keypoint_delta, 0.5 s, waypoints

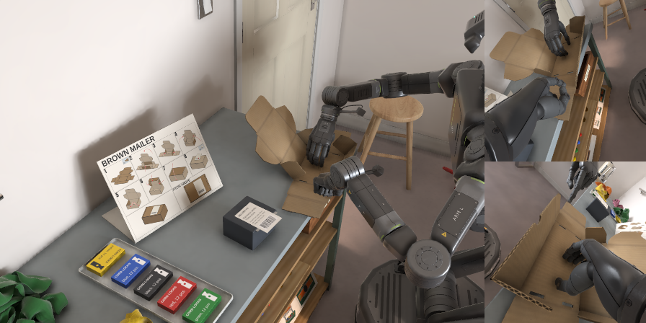R 290 1034 1436, -1 100 0, -45 0 -89, 46, tips 15 21 124, 21 82 125, 4 82 125, -12 84 122, -27 85 109. L 271 994 1154, 0 100 0, 22 0 -97, 0, tips 33 -78 95, 29 -110 121, 5 -40 64, -9 -38 59, -22 -38 55. Base. Camera 1831, 0 59 81, 100 0 0

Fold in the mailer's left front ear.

R502508501506500510498501493t500492501i500500500m500500500r500500500l500500500 L530503479502499501501499501t500500500i500500500m500500500r500500500l500500500 B500500500
